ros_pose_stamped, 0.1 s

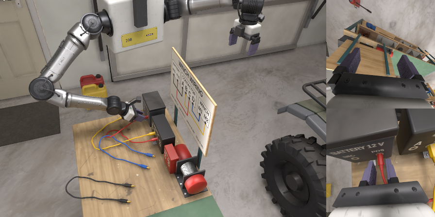R 320 -131 66, 16 74 -65, 98 -21 -1, 26. L 578 225 507, 3 -2 -100, 100 5 3, 94. Base. Camera 1232 -548 1026, -63 39 -67, 51 86 1
right_pose: {position: {x: 0.3201, y: -0.1311, z: 0.0657}, orientation: {x: -0.708, y: -0.571, z: -0.322, w: 0.263}}
right_gripper: {position: 0.0262}
left_pose: {position: {x: 0.5784, y: 0.2249, z: 0.5074}, orientation: {x: 0.691, y: 0.723, z: 0.001, w: 0.018}}
left_gripper: {position: 0.0940}
base: {forward: 0.0000, left: 0.0000, turn_left: 0.000}

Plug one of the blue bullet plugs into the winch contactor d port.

right_pose: {position: {x: 0.3233, y: -0.1405, z: 0.0827}, orientation: {x: -0.708, y: -0.571, z: -0.322, w: 0.263}}
left_pose: {position: {x: 0.5782, y: 0.2247, z: 0.5074}, orientation: {x: 0.691, y: 0.723, z: 0.001, w: 0.018}}
base: {forward: 0.0000, left: 0.0001, turn_left: 0.000}
